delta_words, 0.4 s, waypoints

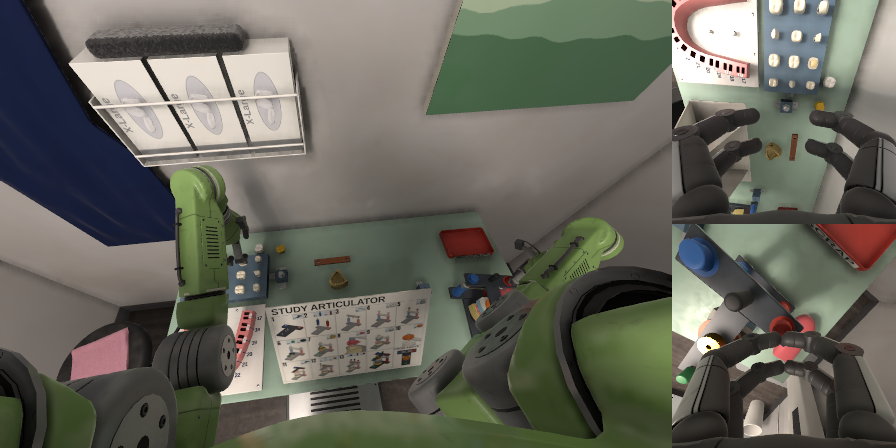R 551 708 271, 0 100 0, 75 0 66, 0, tips 18 -10 135, 18 6 134, -18 7 135, -18 -7 135. L -270 609 330, 0 100 0, -16 0 99, 49, tips 18 32 130, 18 -32 131, -18 -32 130, -18 32 131. Base. Head -7 56. Camera 1675, 0 83 56, 100 0 0

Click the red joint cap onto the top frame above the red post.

R left 3 up 35 away 23 cw 21 open 81t500461512i500543513m500542512r500458512 L right 0 tipaway 0i500500500m500500500r500500500 B500500500
